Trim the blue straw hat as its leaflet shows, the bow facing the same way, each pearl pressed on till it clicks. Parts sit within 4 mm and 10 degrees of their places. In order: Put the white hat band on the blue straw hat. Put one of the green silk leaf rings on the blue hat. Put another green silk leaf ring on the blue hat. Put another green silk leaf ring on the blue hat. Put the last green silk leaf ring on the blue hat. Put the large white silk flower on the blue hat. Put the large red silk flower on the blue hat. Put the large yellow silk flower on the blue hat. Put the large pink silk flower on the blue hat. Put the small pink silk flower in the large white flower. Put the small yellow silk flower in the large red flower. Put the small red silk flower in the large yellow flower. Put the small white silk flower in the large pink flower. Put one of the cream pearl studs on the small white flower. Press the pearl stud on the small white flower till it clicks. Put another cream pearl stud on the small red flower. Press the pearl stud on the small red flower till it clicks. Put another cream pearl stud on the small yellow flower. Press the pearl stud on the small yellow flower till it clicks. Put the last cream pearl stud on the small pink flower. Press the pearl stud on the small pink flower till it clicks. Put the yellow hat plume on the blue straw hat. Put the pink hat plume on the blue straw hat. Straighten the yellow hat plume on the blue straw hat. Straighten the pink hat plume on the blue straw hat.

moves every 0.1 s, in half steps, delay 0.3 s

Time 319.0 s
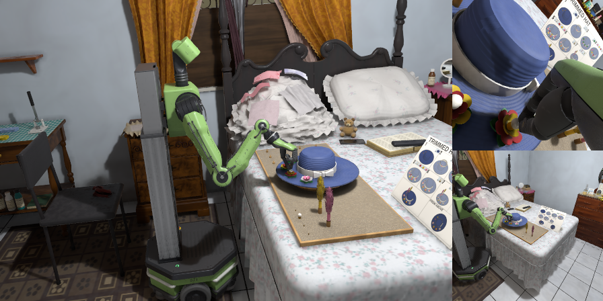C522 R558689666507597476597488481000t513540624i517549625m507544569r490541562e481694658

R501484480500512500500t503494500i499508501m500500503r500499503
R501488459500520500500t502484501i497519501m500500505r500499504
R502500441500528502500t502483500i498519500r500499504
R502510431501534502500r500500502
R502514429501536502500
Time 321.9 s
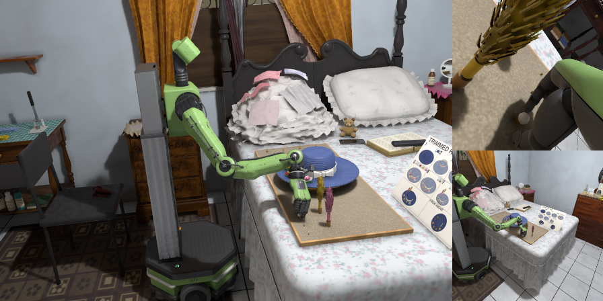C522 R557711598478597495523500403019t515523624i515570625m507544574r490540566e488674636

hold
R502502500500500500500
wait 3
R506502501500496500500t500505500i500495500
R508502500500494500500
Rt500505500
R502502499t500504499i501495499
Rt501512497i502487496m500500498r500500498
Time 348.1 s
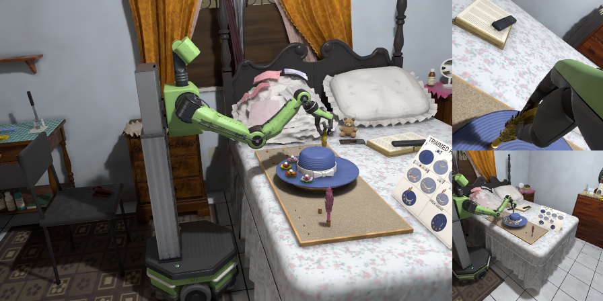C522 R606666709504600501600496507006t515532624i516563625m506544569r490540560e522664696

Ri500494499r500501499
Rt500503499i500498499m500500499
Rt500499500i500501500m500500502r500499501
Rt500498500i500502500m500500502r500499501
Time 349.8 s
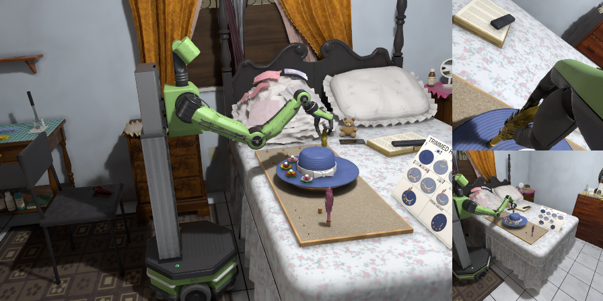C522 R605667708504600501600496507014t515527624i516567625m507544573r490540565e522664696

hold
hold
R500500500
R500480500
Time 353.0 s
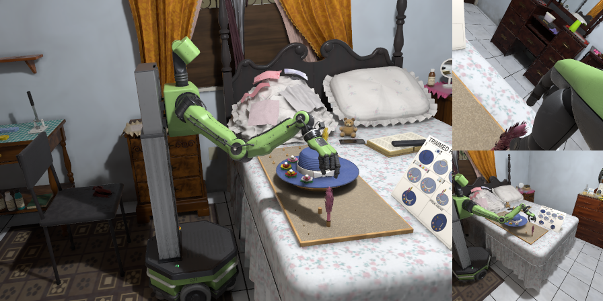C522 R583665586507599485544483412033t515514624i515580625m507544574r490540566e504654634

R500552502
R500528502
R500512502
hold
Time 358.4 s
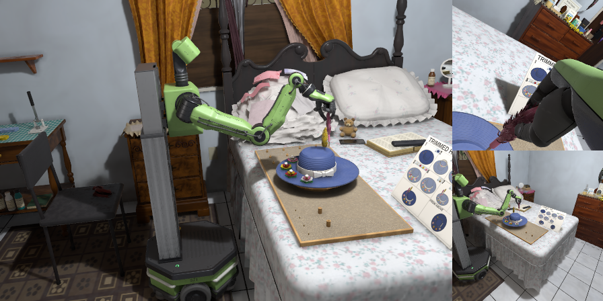C522 R601636677518598496596482479005t516532624i516560624m506545563r489543555e526653678

R466542593501474502500
R471560579501476502500t500508498i501492498
R478576560502482500500
R487580540500488500500
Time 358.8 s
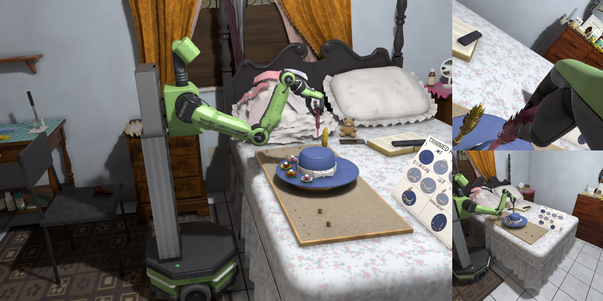C522 R593638697518598499598482499005t516533624i516560625m506545563r489543555e525658690

R493570521
R498550510500496500500
R499526504
hold
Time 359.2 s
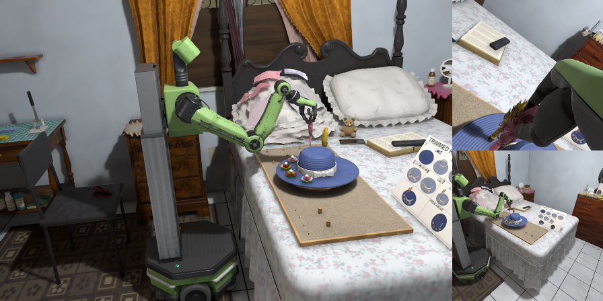C522 R589652710517598502598483512005t515533624i516560625m506545563r489543555e518670698

hold
R498514501504502501500
R495524503504504501500
R497532503504502501500
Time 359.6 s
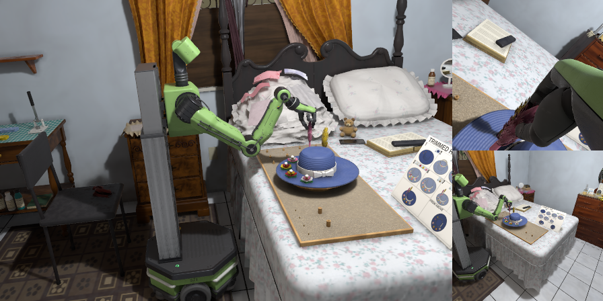C522 R589658711517598502598483513004t515533624i516559625m506545563r489543555e515674698

R500530502
R500532500
R500528500
R500518500
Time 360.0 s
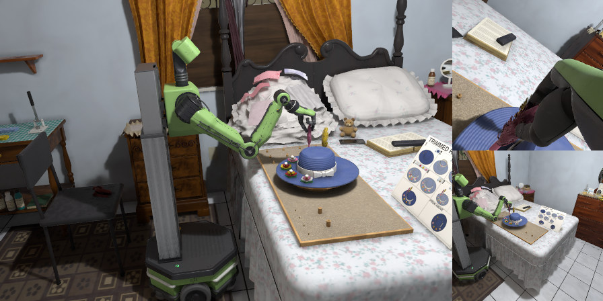C522 R588662712517598504598483511004t515533624i516559625m506545563r489543555e513676698

hold
hold
R498502500t502508498
hold
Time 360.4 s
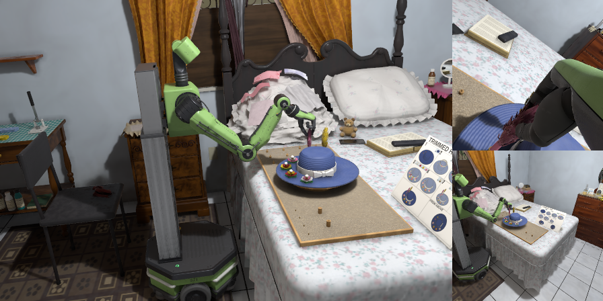C522 R588666712517598504598483511004t515533624i516559625m506545563r489543555e510679698

R498502501
hold
hold
hold
Rt500504499i500496499
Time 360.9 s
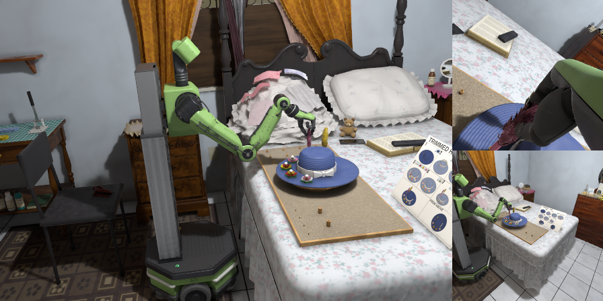C522 R588666712517598504598483511004t516533624i516559625m506545563r489543555e510680698

Rt500499500i500499500
Rt500498500i500502500
Rt500497500i500503500
Rt500497500i499504500
Rt500496500i499505500m500500502r500499503
Rm500500504r500499505
Rm500499504
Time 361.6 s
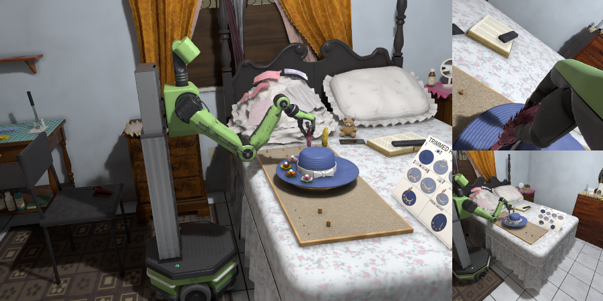C522 R588666712517598504598483511008t516530624i516562626m506545563r489543555e510680698

Ri500501500m500499507r501499505
Rm500500505r501499505
Rm500501504
Rm500500502r500499503
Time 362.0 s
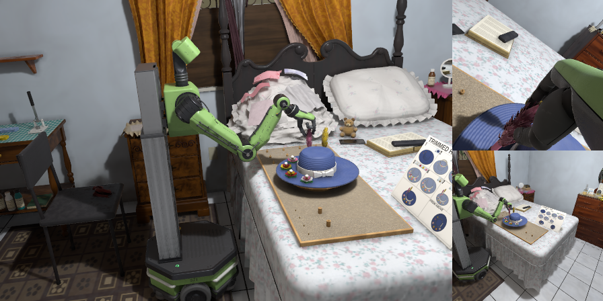C522 R588666712517598504598483511013t515527624i515567626m506544567r489542560e510680698

Rm500500502r500499502
Rm500500502
Rm500500502
Rt500495500i500505500
hold
Rm500500501
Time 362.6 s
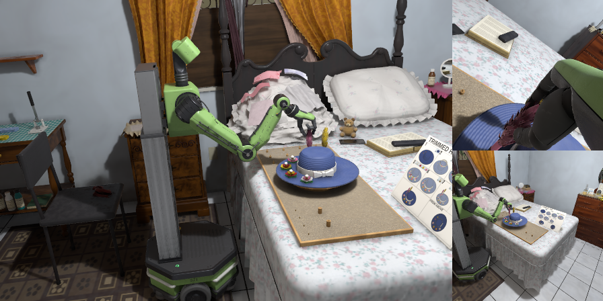C522 R588666712517598504598483511014t515527624i515567626m506544573r490540566e510680698

hold
Rt500499500
hold
R500492500498498500500
R500472500496496501500
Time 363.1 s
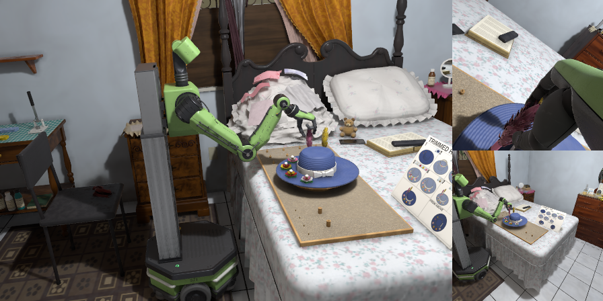C522 R588666712517598504598483511021t515522624i515572626m506544574r490540566e510680698

R500450500495496503500
R502436500
R515440499500502502500
R538456495500504500500
R558478491500506500500
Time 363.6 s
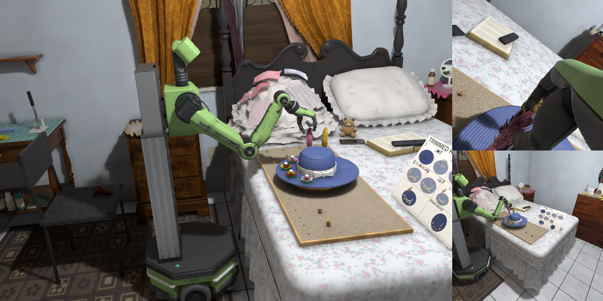C522 R588661712516599502598484514021t515522624i515572626m506544574r490540566e513676698

R568494491500506500500
R566508491
R558526491500504498500
R541546493
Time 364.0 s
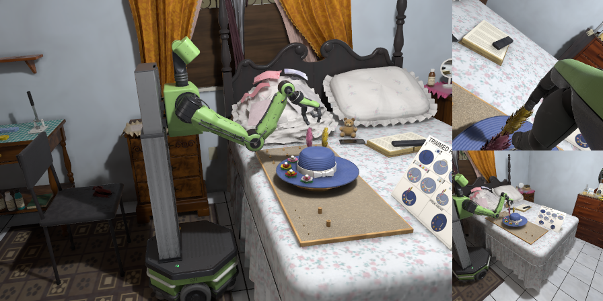C522 R594651711515599502598485512021t515522624i515572626m506544574r490540566e520666698

R519560496500502498500
R504558499
R500548500
R500530500
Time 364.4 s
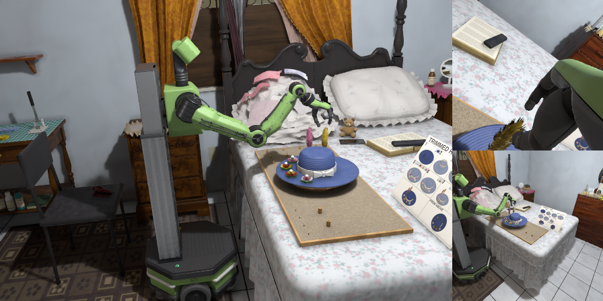C522 R606655709515599501598485509021t515522624i515572626m506544574r490540566e523662696

hold
hold
hold
hold
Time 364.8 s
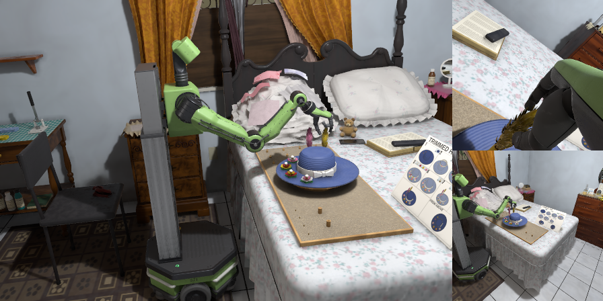C522 R606665709515599501598484509021t515522624i515572626m506544574r490540566e519668696

Rt500508500i500491500
Rt500512500i501487500
Rt500512500i501488500
Rt500504500
Rt500501499i500495498
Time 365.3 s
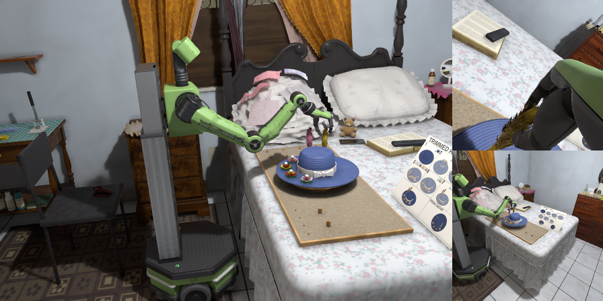C522 R606665709516599501598484509016t515525624i515568626m506544574r490540566e519668696

R500504500t501505498i501491497m500500497r500500498
R496504499t501507497r500500497
R490504498t501510498i501493498m500500497
R488504497m500500497r500500497
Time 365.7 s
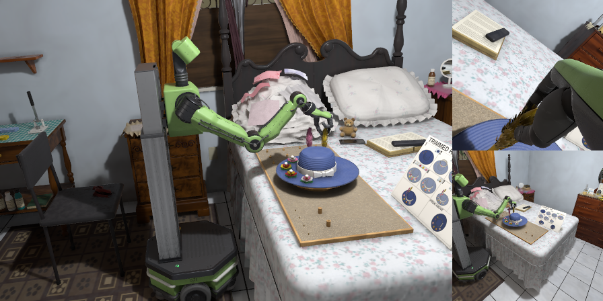C522 R606665709516599501598484509009t515529625i515561626m506544574r490540566e519668696

Rt501508498m500500497r500500497
Ri501493498m500500497
Rm500500497r500500497
hold
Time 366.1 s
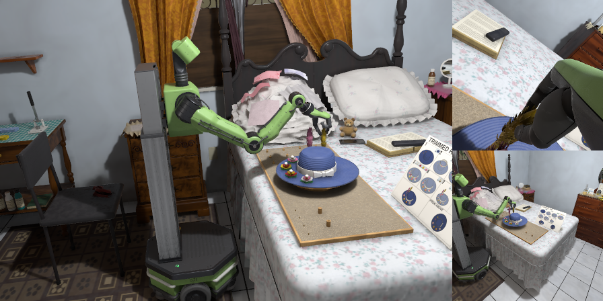C522 R605665708516599501598484508007t515530624i516560625m506544570r490540562e518669696

Rm500500497r500501498
hold
hold
Rm500500499r500501499
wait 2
Rt500503499i500497499
Rt500499500i500501500r500499501
Rt500498500i500502500
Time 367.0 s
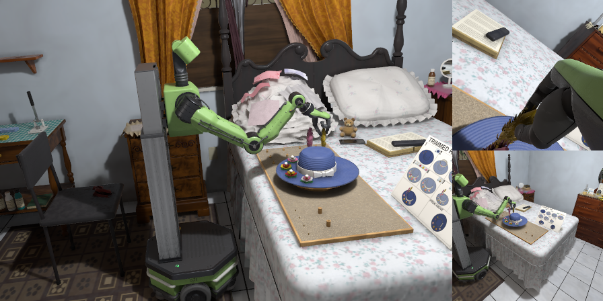C522 R605665708516599501598484508006t515530624i516559625m507544565r490542557e518669696

Rt500497500i499503500
Ri499503500
hold
Ri500504500m500500502r500500502
Rm500499505r500499505
Ri500503500m500500505r500499506
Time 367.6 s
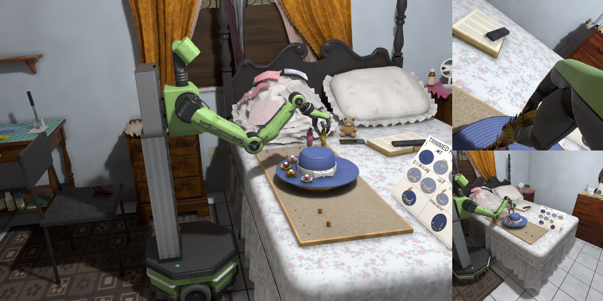C522 R605665708516599501598484508011t515527624i515562625m507544565r490541558e518669696

Rm500500502r500500505
Rm500500502r500500503
Rm499500502
Rr500500501
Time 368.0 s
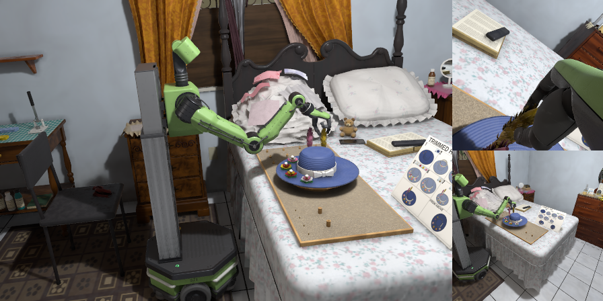C522 R605665708516599501598484508013t515527624i515566625m507544569r490540563e518669696

Rt500493500i500507500m500500502
Rm500500502
Rm500500502
Rm500500502
R500490500
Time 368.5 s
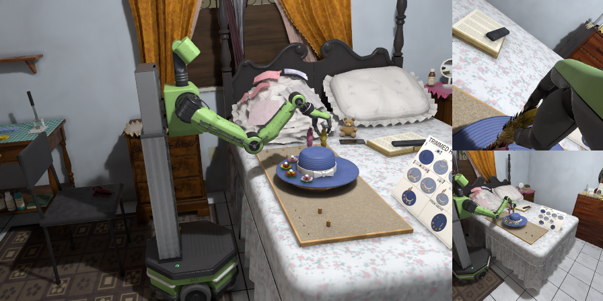C522 R605665708516599501598484508017t515524624i515569625m506544572r490540566e518669696

R500468500
R498440501
R495418505
R482410516501494494500
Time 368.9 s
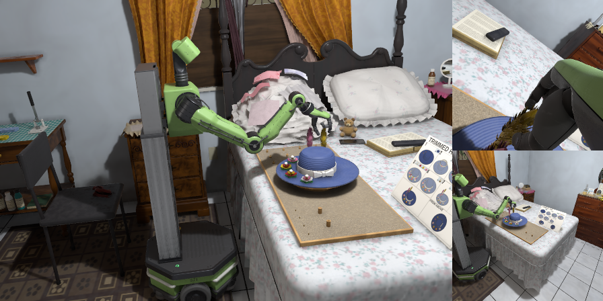C522 R605664708516599501598484508023t515520624i515573625m506543574r490540566e519669696

R464418533501490486500
R448432547503486478500
R440446554504484472500
R440454556504482474500
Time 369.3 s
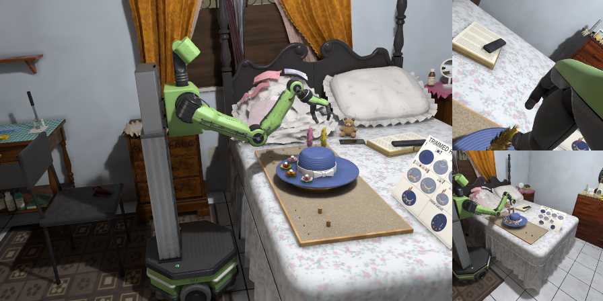C522 R602647711518598502598481511023t515520624i515573625m506543574r490540566e523661697

R440460556505482477500
R447466549504484484500
R458478539504488491500
R473486527501492496500
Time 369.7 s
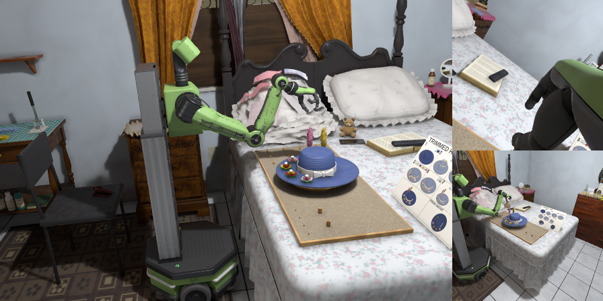C522 R591636721535593508591464521023t515520624i515573625m506543574r490540566e520664704

R489496514500496500500
hold
hold
hold
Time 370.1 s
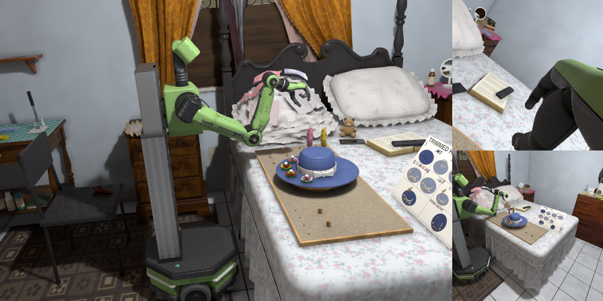C522 R584631728541590513586457527023t515520624i515573625m506543574r490540566e518666711

R504516484499504504500
R510532467498510508500
R515548452496514516500
R518554449495514523500
R520560451493514529500
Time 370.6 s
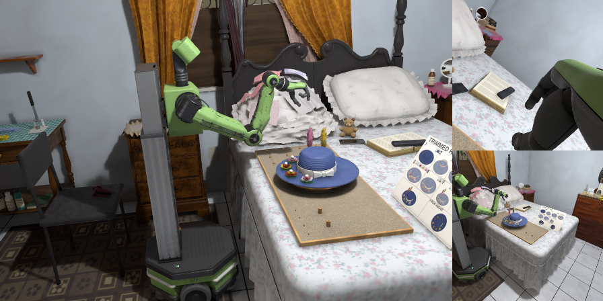C522 R584631728540591512587459527023t515520624i515573625m506543574r490540566e518665711

R518566457493512529500
R514576466495510521500
R507584479497506514500
R502580490
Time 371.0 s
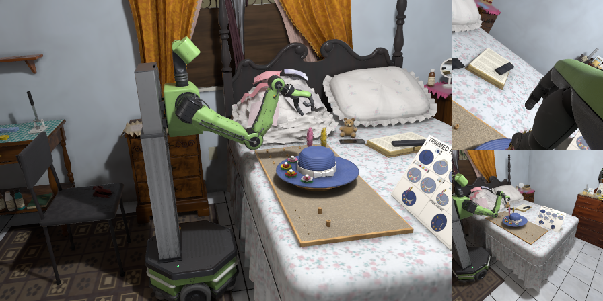C522 R587642718526596506594473519023t515520624i515573625m506543574r490540566e519667704

R501566496
R500550498
R500536500500500500500
R500520500
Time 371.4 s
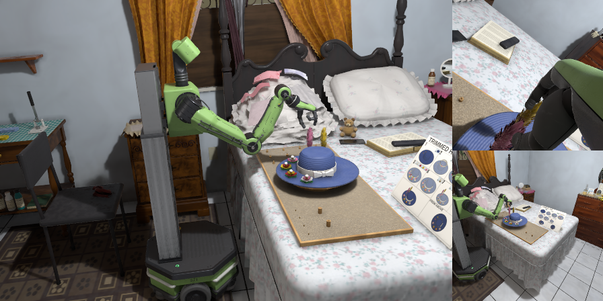C522 R588658713515599503598484515023t515520624i515573625m506543574r490540566e515673699

hold
hold
hold
Rt500508500i500493500
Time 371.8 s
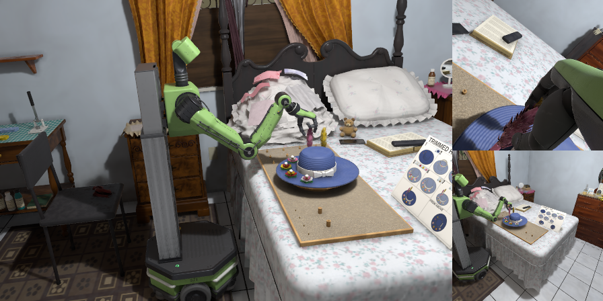C522 R588665713515599502598484515023t515520624i515573625m506543574r490540566e511678699

Rt500511500i500489500
Rt500511500i500489500
Rt500509500i500490500
Rt500501500i500497499m500500499
Rt501504499i501494498m500500497r500500497
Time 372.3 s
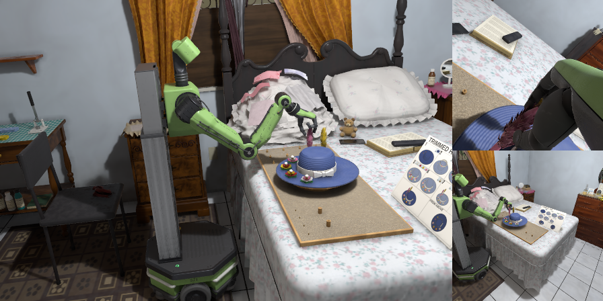C522 R588665713515599502598484515015t515526624i515568625m506543574r490540566e511678699

R499504498t501504498
R496504493500502500500t501509498i501493499m500500497r500500497
R494502492m500500497r500500497
R495502495500502500500m500500497r500500497
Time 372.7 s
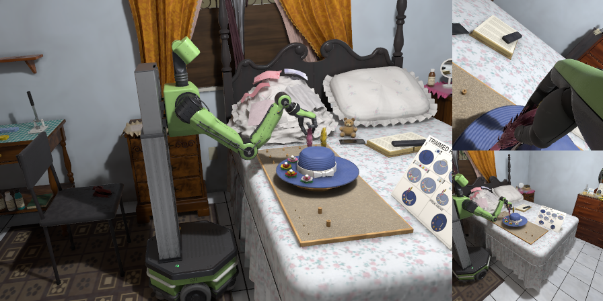C522 R588665713515599502598484515009t515529624i515562625m506544573r490540565e512678699

Ri501493498m500500497
Rt500507498m500500497r500501497
hold
Rt500503499i500497499m500500499r500500499
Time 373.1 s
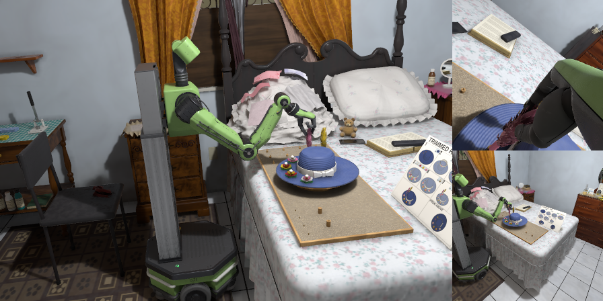C522 R587665712516599502598484514006t515531624i515562626m507544569r490540561e511678698

Rt501500500i500501500m500500502r500499502
Rt501498500i500502500m500500502
Rt500497500i500504500
Rt500496500i500504500
